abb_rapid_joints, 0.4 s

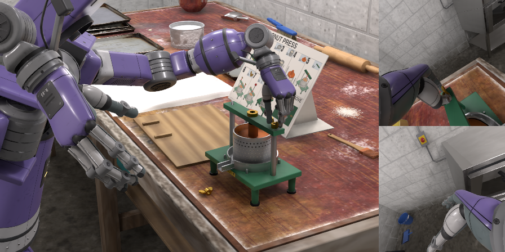R joints 90 131 -28 122 105 -76 114, 304 -458 1324, 72 32 -61, 12 -93 -34, 96, tips 15 -12 123, 21 106 124, 4 106 125, -13 107 122. L joints 82 46 -33 71 86 -87 -48, 579 295 1030, 0 0 -100, -50 87 -1, 7, tips 25 -32 124, 15 -64 125, 7 -44 66, -10 -41 59. Torso joints 462. Base. Camera 411 -1225 1678, -4 92 -40, 100 3 -3
T_ROB_R: MoveAbsJ [89.6,130.7,-28.3,122.4,104.6,-76.4,113.8], vmax, fine, tool0;
T_ROB_R: g_MoveTo 96.0;
T_ROB_R: Set_thumb [14.9,-12.0,123.1];
T_ROB_R: Set_index [21.1,105.6,124.2];
T_ROB_R: Set_middle [3.9,106.3,125.3];
T_ROB_R: Set_ring [-12.5,106.7,121.6];
T_ROB_L: MoveAbsJ [81.6,46.0,-33.3,70.8,85.8,-87.1,-47.6], vmax, fine, tool0;
T_ROB_L: g_MoveTo 6.9;
T_ROB_L: Set_thumb [24.7,-32.4,123.7];
T_ROB_L: Set_index [14.9,-64.5,125.5];
T_ROB_L: Set_middle [6.6,-44.0,66.2];
T_ROB_L: Set_ring [-9.9,-40.5,58.6];
Set_torso [461.7];
Set_base [0.0,0.0,0.0];

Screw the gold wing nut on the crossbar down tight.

T_ROB_R: MoveAbsJ [89.8,130.7,-28.6,122.3,104.6,-76.4,113.5], vmax, fine, tool0;
T_ROB_L: MoveAbsJ [84.4,43.7,-34.5,65.4,87.7,-92.0,-56.7], vmax, fine, tool0;
T_ROB_L: g_MoveTo 6.3;
T_ROB_L: Set_thumb [15.6,-31.2,123.9];
T_ROB_L: Set_index [15.8,-61.9,124.5];
T_ROB_L: Set_middle [6.6,-43.9,68.7];
T_ROB_L: Set_ring [-9.9,-41.2,61.2];
Set_base [-0.2,-0.1,0.0];
